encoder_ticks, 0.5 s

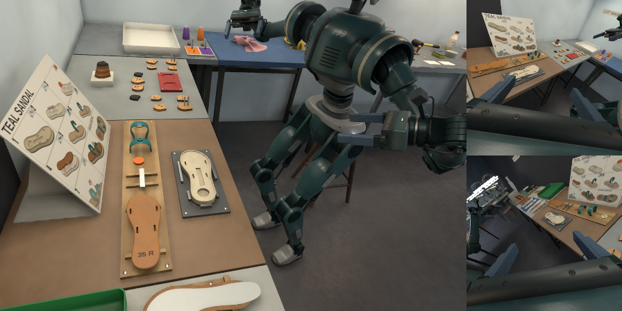R joints -2 67 26 141 -73 57 3, 350 -184 1152, 47 79 -39, 77 -58 -26, 110. L joints -21 53 59 108 123 -89 131, 340 421 1120, 54 -76 -35, -81 -59 1, 110. Torso joints 411. Base. Camera 869 834 1443, -39 -70 -60, -91 39 14
2027,2805,2340,3656,1217,2697,2084,110,1806,2655,2716,3272,3453,1036,3538,110,411,0,0,2048

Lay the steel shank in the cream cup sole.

2034,2812,2340,3655,1223,2696,2090,110,1808,2659,2719,3272,3455,1036,3544,110,376,0,0,2048
